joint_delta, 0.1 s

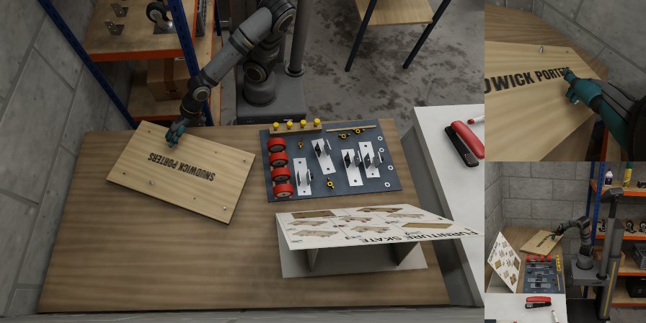R joints -61 17 -112 132 29 20 17, 336 -278 34, 28 12 -95, 15 -99 -8, 0, tips 54 80 67, 20 67 88, 3 71 93. Torso joints 410. Base. Camera 842 -33 890, -44 -4 -90, 1 100 -5

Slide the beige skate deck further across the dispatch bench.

R466549448460512580509500t500500500i500500500m499499500 B500500500
